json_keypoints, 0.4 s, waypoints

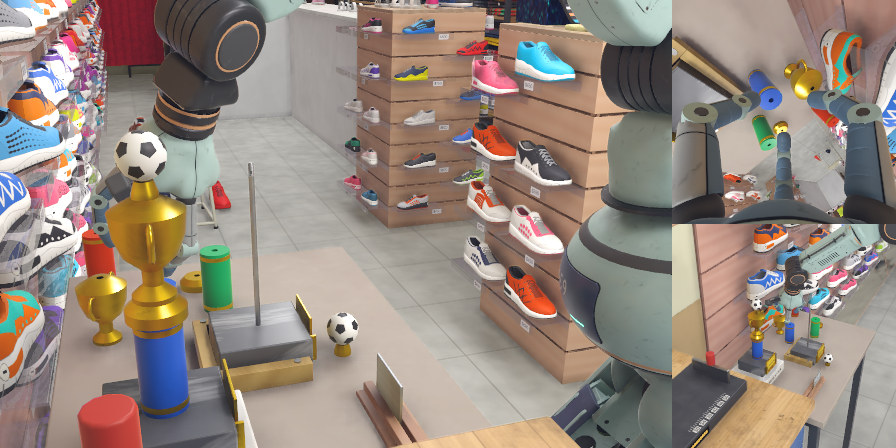R 575 189 139, 36 -24 -90, 59 -69 42, 58, tips 0 -37 146, 32 18 146, -32 18 146. Base. Camera 362 886 409, 2 -94 -34, -100 -2 0
{"arm": {"points": [531.5, 216.9, 246.8, 552.0, 215.5, 122.4, 597.9, 161.8, 154.8], "thumb": [0.0, -36.8, 146.4], "index": [31.9, 18.5, 146.5], "middle": [-32.1, 18.4, 146.4]}, "base": [0.0, 0.0, 0.000]}

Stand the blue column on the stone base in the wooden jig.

{"arm": {"points": [519.7, 226.3, 211.5, 566.2, 207.4, 95.8, 577.4, 142.5, 136.9], "thumb": [0.0, -36.9, 146.4], "index": [32.5, 18.3, 146.4], "middle": [-31.6, 18.3, 146.3]}}
